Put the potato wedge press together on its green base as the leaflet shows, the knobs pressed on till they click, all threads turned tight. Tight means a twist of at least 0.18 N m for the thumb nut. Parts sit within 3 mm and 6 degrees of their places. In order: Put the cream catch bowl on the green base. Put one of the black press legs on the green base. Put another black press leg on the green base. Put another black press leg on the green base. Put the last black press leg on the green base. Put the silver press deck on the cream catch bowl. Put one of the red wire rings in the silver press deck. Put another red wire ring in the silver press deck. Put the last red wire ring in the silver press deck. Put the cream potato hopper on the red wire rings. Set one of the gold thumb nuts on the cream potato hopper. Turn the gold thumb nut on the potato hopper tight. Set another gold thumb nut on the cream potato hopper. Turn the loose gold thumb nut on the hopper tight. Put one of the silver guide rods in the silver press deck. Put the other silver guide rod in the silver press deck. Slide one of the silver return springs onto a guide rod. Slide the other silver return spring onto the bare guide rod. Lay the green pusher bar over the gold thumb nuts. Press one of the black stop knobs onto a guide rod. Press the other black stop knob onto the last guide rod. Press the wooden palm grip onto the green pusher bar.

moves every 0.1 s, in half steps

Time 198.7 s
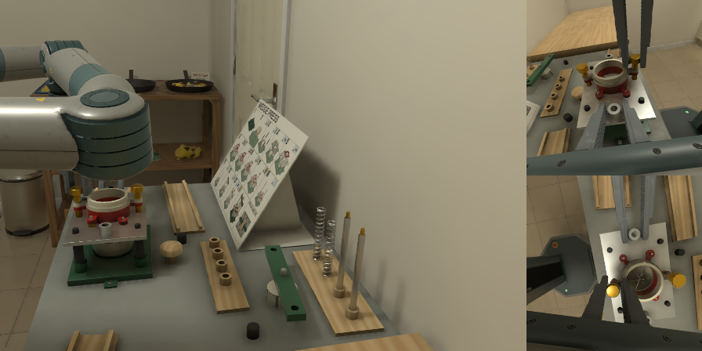C520 R408597474498600507600503492023e450542397 L417605496520556419403501477030e348546611

hold
hold
hold
L498496497
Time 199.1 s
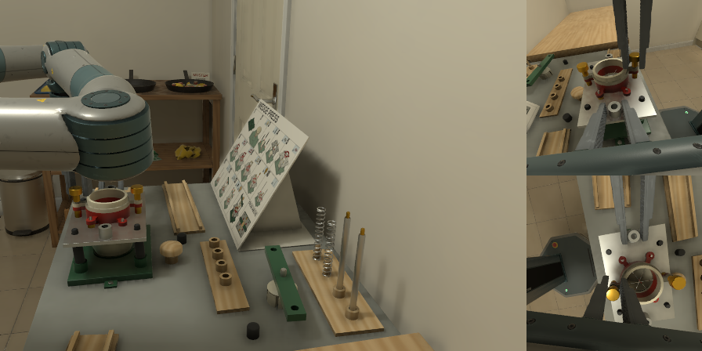C520 R408597475497600506600503493023e450543397 L417606496520556419403500477030e348546611

L498494497
hold
hold
hold
L498498497500500500497
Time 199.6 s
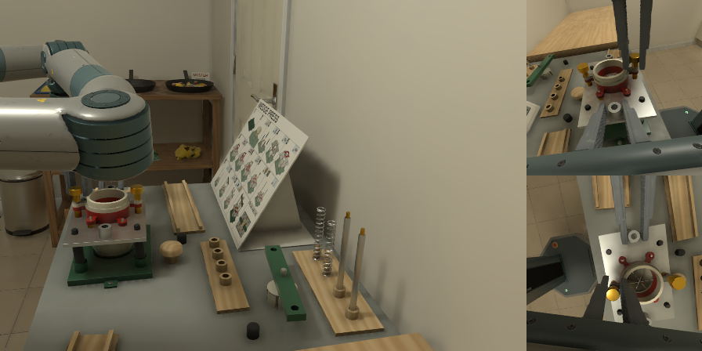C520 R408597475497600506600503493023e450543397 L417605496520556419403501477030e348546611

hold
L498498497500500500496
hold
L501498497502500499495
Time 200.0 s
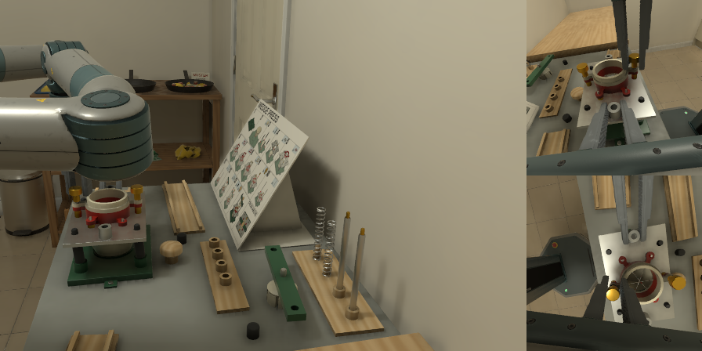C520 R408597475497600506600503493023e450543397 L417605496519556419403500477024e348546611

hold
L501498497502500499490
hold
R493492493498500501507
hold
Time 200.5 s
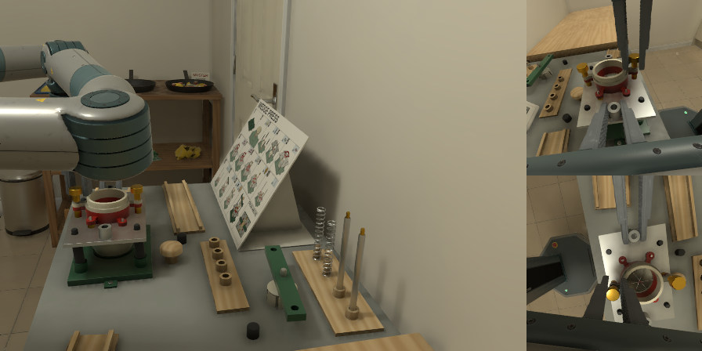C520 R408597475497600506600503493023e450543397 L417605496519556419403500477024e348546611

R493492493498500501510
hold
R498496497
hold
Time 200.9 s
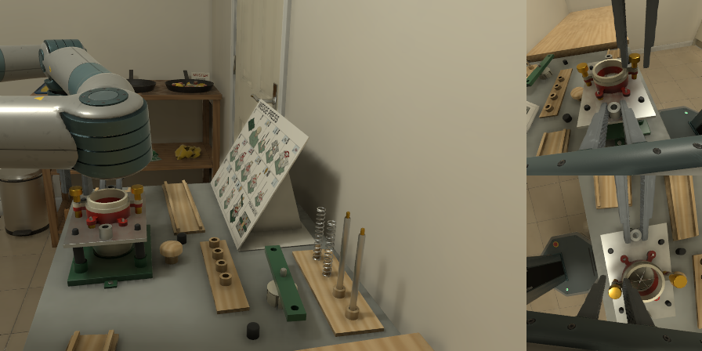C520 R407596474497600505600503493033e450542397 L417605496519556419403500477024e348546611

hold
R499498498500500500491
hold
hold
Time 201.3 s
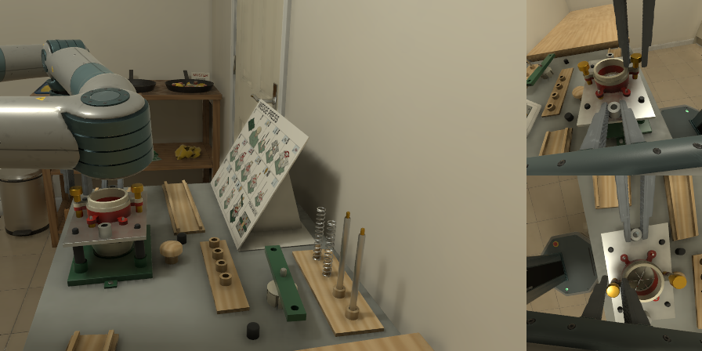C520 R408596474497600505600504493025e450542397 L417606497519557420403500477024e348546611

hold
R494498495500500500500 L486500490498502501500
R498500497501500502506
R498494497
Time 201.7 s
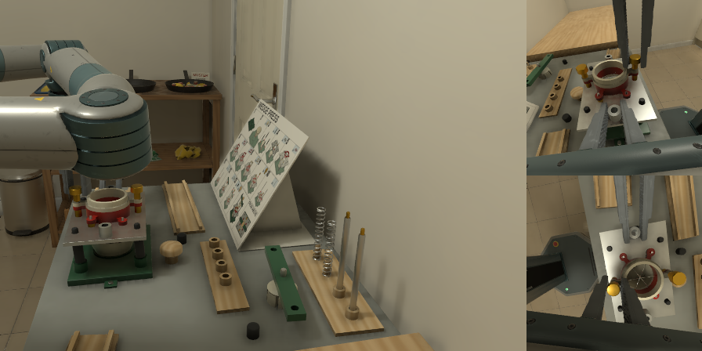C520 R407597474497600505600503493025e450542397 L417605496519556420403500477024e348546611

R497492499500500500505
R496492498
R499492498 L497496499
L498496501
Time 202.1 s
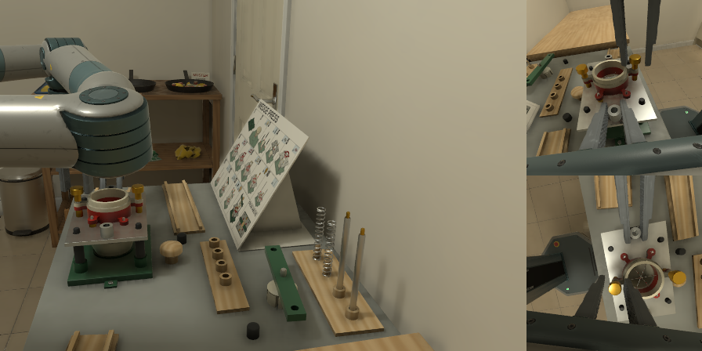C520 R407595474497600505600504493037e450541397 L417606496520556420403500476024e348546611

R499494498
L498498501
hold
R498498497 L497500502
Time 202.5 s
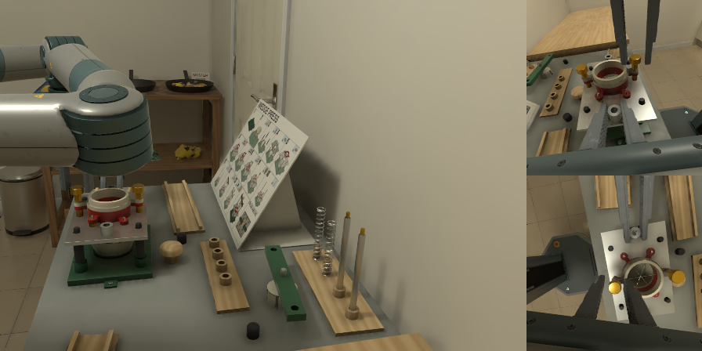C520 R407595474497600505600504493037e450541398 L417606497519556419403500477024e348547611

hold
L497502502
hold
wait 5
L498504501
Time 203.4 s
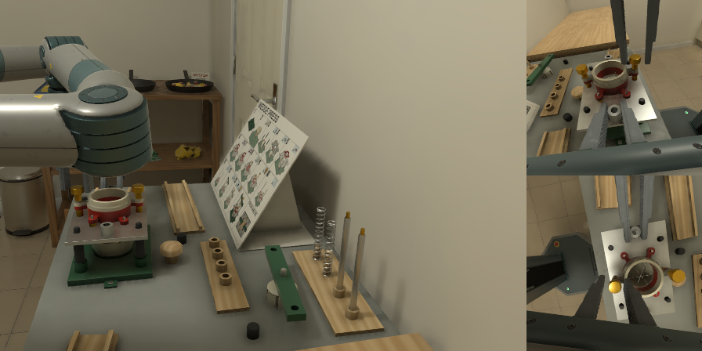C520 R407595474497600505600504493037e450541397 L417606497520556419403500477024e348547611

L497504499
L499504498
hold
L498504497
